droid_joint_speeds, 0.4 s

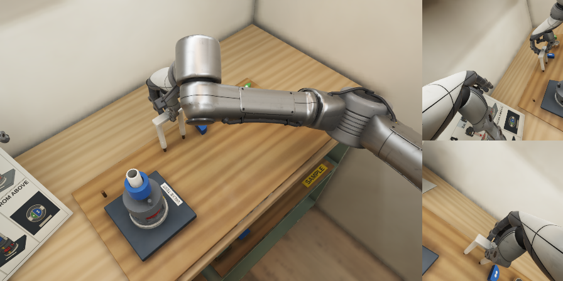R joints 65 28 -48 99 39 -91 56, 720 -22 965, 0 0 -100, 98 19 0, 16, tips 16 35 134, 26 67 135, 7 67 135, -11 43 66. L joints 60 71 -33 114 76 -81 33, 655 309 1092, 0 0 -100, -94 34 0, 104, tips 9 10 133, 25 -112 135, 6 -113 135, -11 -113 131. Torso joints 655. Base. Camera 257 125 1491, 52 -29 -80, -52 -86 -2

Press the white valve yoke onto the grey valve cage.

[0.13, 0.14, 0.23, 0.26, 0.58, 0.06, -0.65, 0.99, 0.000, 0.000, 0.000, 0.000, 0.000, 0.000, 0.000, 0.000, 0.000, 0.000, 0.003, -0.007, 0.00, 0.00, 0.00, 0.00, 0.00, 0.00, 0.00, 0.00, 0.000, 0.000, 0.000, 0.000, 0.000, 0.000, 0.000, 0.000, 0.000, 0.000, 0.000, 0.000, 0.000, 0.000, 0.000, 0.000]
